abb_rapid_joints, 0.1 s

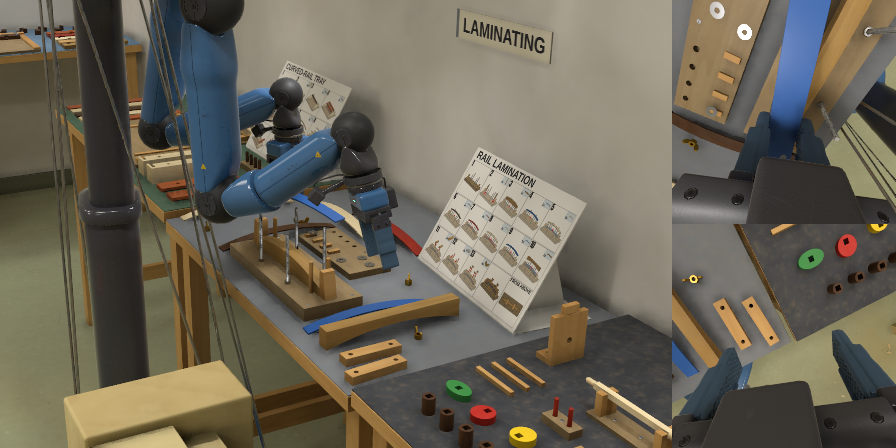R joints 40 -5 133 0 -112 -40, 339 -433 252, 21 -17 -96, -2 -98 17, 94. L joints -27 -19 134 0 -112 -33, 284 112 190, 4 -2 -100, -87 -49 -3, 29. Torso joints 844. Base. Camera -126 -1985 935, 22 91 -36, 97 -24 1
T_ROB_R: MoveAbsJ [40.2,-5.3,132.8,0.1,-111.8,-40.3], vmax, fine, tool0;
T_ROB_R: g_MoveTo 94.0;
T_ROB_L: MoveAbsJ [-27.2,-19.4,134.1,-0.3,-112.2,-33.3], vmax, fine, tool0;
T_ROB_L: g_MoveTo 29.1;
Set_torso [843.7];
Set_base [0.0,0.0,0.0];

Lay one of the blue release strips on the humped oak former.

T_ROB_R: MoveAbsJ [40.2,-5.3,132.8,0.2,-111.8,-40.3], vmax, fine, tool0;
T_ROB_L: MoveAbsJ [-33.2,-17.8,132.6,0.3,-112.0,-33.1], vmax, fine, tool0;
T_ROB_L: g_MoveTo 0.0;
